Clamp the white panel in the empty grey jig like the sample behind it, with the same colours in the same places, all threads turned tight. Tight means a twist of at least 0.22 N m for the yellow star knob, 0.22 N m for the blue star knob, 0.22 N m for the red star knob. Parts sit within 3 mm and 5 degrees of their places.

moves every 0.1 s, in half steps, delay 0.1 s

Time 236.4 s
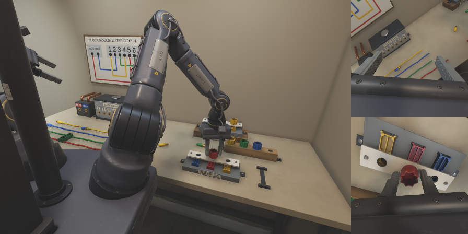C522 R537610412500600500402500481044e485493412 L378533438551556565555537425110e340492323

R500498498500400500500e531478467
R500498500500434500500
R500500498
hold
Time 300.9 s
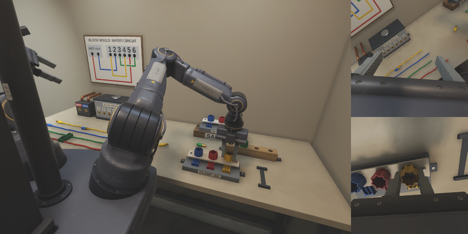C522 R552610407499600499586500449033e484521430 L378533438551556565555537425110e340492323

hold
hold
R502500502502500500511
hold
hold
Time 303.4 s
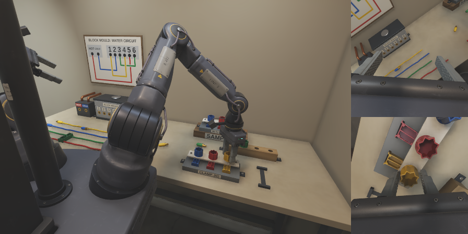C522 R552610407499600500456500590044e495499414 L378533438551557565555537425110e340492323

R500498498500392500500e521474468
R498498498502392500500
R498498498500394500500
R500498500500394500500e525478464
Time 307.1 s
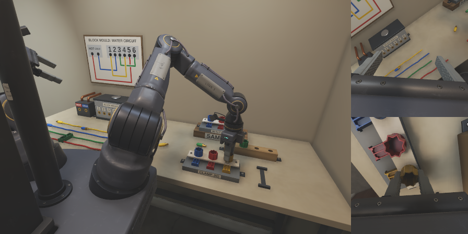C522 R552611407500600499574501567033e488511425 L378533438551557565555537425110e340492323

R500500500502608500500
R500500500500608500500
R500500502500608500500e490530516
R500500500502608500500
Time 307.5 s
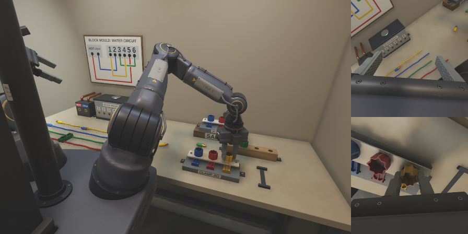C522 R552611407499600499600501495033e485518429 L378533438551556565555537425110e340492323

R500500500502608498500e492528513
R500500502502602500500
R502500502500566500500
hold
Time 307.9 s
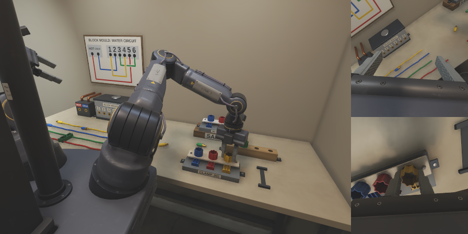C522 R552611407499600499576500435033e484523431 L378533438551556565555537425110e340492323

R502500500502504498500
hold
hold
R502500502502498500511
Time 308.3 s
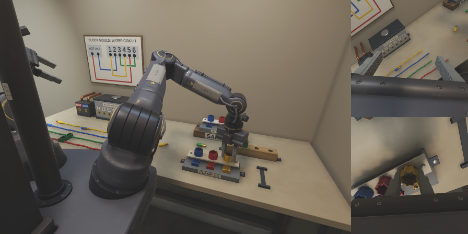C522 R552611407500600499574500433033e484523431 L378533438551556565555537425110e340492323

hold
hold
hold
R500500498
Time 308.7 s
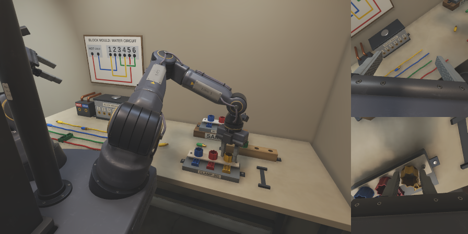C522 R552611407499600500575500433044e484523431 L378533438551556565555537425110e340492323

hold
R499498496500494500500
R500498498500456500500e502496498
R500498498500416500500
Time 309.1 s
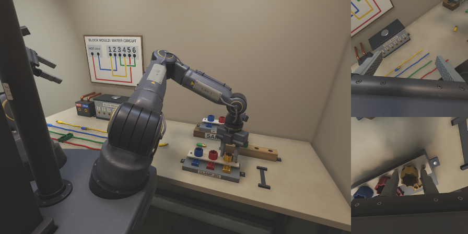C522 R552611407499600500578500437044e484522431 L378533438551557565555537425110e340492323

R500500498500396500500e506476489
R500498498502392500500
R500498498500392500500e510474486
R500498498500390500500
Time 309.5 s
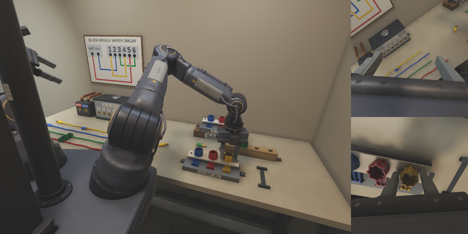C522 R552611407499600500600500507044e486518429 L378533438551557565555537425110e340492323

R498500500500394500500e510474486
R500498498502392500500
R500498498502390500500e513472482
R500500498500394500500
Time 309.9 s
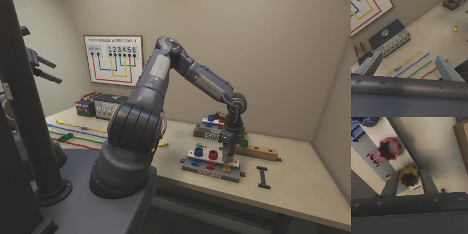C522 R552611407500600500566500575044e488511425 L378533438551557565555537425110e340492323

R500500498500394500500
R500498498500394500500e518468473
R500498498500392500500
R498498500500390500500e518470473
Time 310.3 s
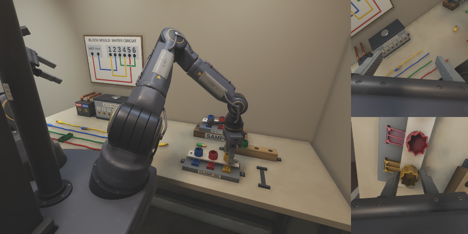C522 R552611407499600500494500600044e492505420 L378533438551557565555537425110e340492323

R500498500500392500500
R500498498500396500500
R500498498502394500500e523472466
R498498498502392500500
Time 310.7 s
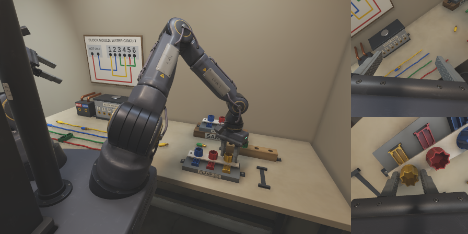C522 R552611407500600500419500559044e497497412 L378533438551556565555537425110e340492323

R498500498500392500500
R500498498500392500500e525478464
R500498498500392500500
R498498500500392500500
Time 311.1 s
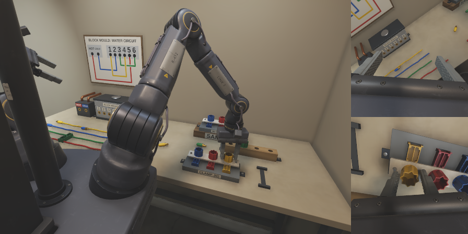C522 R552611407500600500400500494044e501493406 L378533438551556565555537425110e340492323

R500498498500394500500e525484464
R500498498502400500500
R500500498502434500500
R500500500500474500500
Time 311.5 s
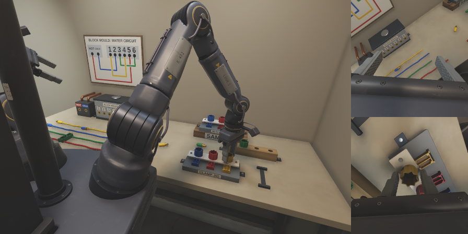C522 R552611407500600500432500426044e508489397 L378533438551556565555537425110e340492323

hold
R498498500
R498498498500502500460
R498498498500502500460
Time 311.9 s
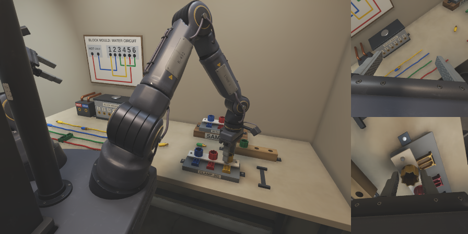C522 R552611407500600500434500425044e508489397 L378533438551557565555537425110e340492323

R500500498500500500460
hold
R500500498500500500490
R500500498500500500490
R500500498500508500490
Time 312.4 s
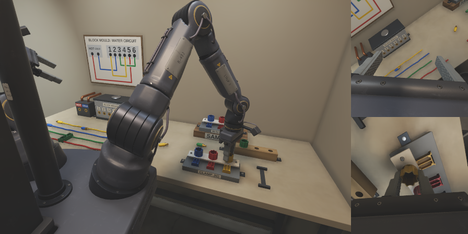C522 R552611407499600500434500425033e508489397 L378533438551556565555537425110e340492323

R500500498500544500500e487508518
R500500498500584500500
R500500500498604500500
R500500500498606500500e474520542
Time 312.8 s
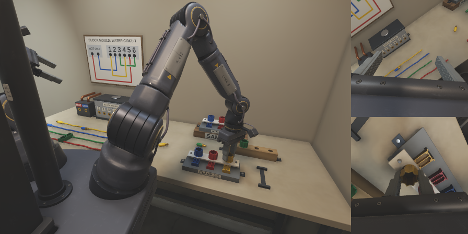C522 R552611407500600500414500449033e505490400 L378533438551557565555537425110e340492323

R498500500498606500500
R498500498500608500500e472524543
R498500498500606500500
R500500498500608500500
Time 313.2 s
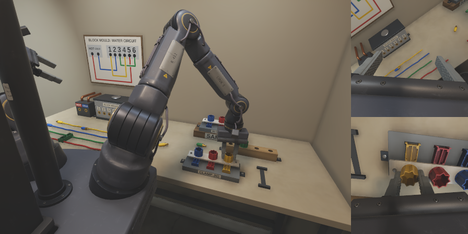C522 R552611407500600500406500533033e498496410 L378533438551557565555537425110e340492323

R500500500500608500500e476532538
R500502500500606500500
R498502500500604500500
R498502498500606502500e481534531
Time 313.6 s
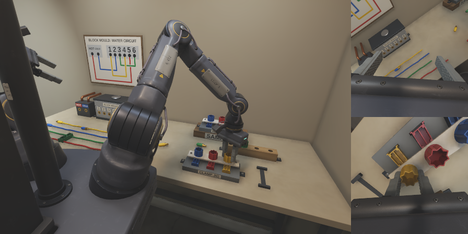C522 R552611407500600500456500590033e494502417 L378533438551557565555537425110e340492323

R498502498500608502500
R498502500500608502500
R498502500500606500500e484534525
R498502500500608500500
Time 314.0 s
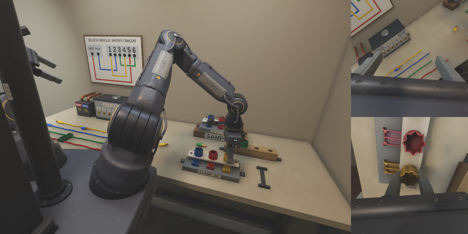C522 R552611407500600500523500597033e491507422 L378533438551557565555537425110e340492323

R498502500500606500500e485534523
R498502500500608502500
R500502502502606500500e491530518
R500502502502608500500
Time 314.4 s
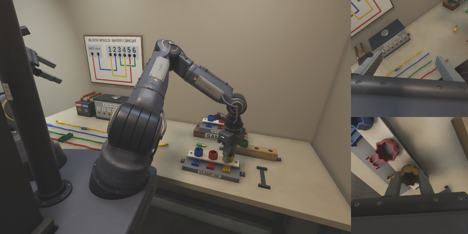C522 R552611407500600499589501545033e487516428 L378533438551556565555537425110e340492323

R500502502502606500500e490532516
R500502502502602500500
R500502502500580500500
R500502502502554500500
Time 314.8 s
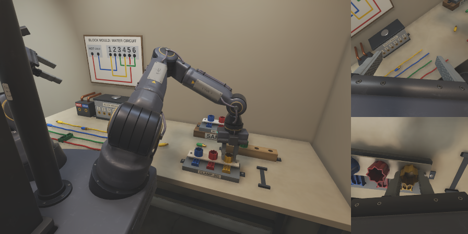C522 R552612407499600499596500472033e485521430 L378533438551556565555537425110e340492323

R502502502502540500500
R502500502502538500500e499512504
R502500502502538500500
R502502502502536500500
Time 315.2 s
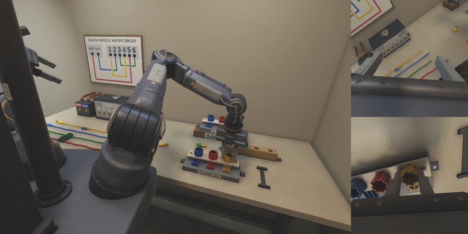C522 R552612407499600499583500445033e484523431 L378533438551556565555537425110e340492323

R502502502502526500500
hold
hold
R500502500502506500511
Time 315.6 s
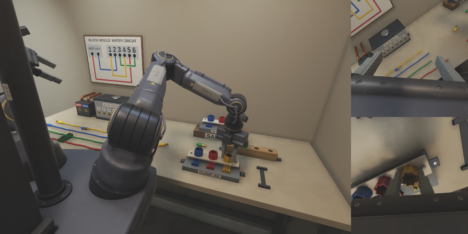C522 R552612407499600499576500435033e484523431 L378533438551556565555537425110e340492323

hold
hold
R500500498500502500500
hold
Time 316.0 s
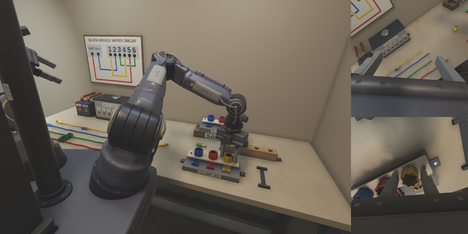C522 R552612407500600500575500434044e484523431 L378533438551557565555537425110e340492323

hold
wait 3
R502498498
hold
hold
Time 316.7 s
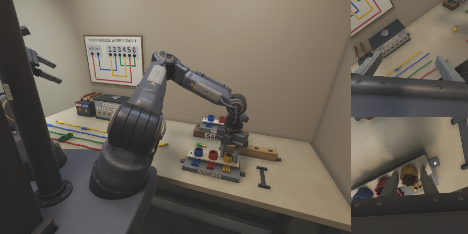C522 R552612407500600500575500433044e484523431 L378533438551557565555537425110e340492323

hold
R500466498
R495432495e482464489
R484408488e467452485
R468402479e454448481
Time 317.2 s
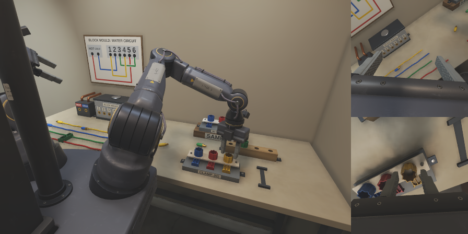C522 R552605407500600500575500434044e483519430 L378533438551557565555537425110e340492323

R452408467e444448476
R441424459e442456477
R448442464
R459458472
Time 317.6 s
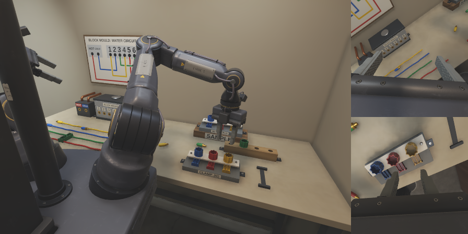C522 R541584400500600500575500433044e469507424 L378533438551557565555537425110e340492323

R477480483
hold
hold
hold
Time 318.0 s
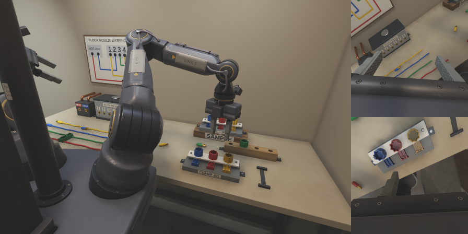C522 R537581397500600500575500433044e466505423 L378533438551557565555537425110e340492323

hold
hold
hold
hold
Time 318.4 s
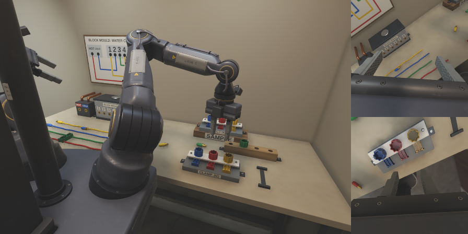C522 R537581397500600500575500433044e466505423 L378533438551556565555537425110e340492323

hold
hold
hold
hold
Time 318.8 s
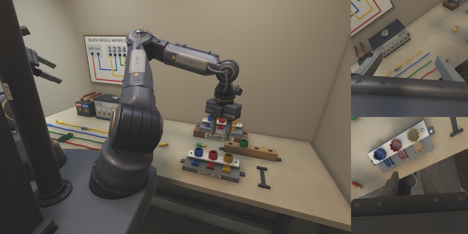C522 R537581397500600500575500433044e466506423 L378533438551556565555537425110e340492323

done
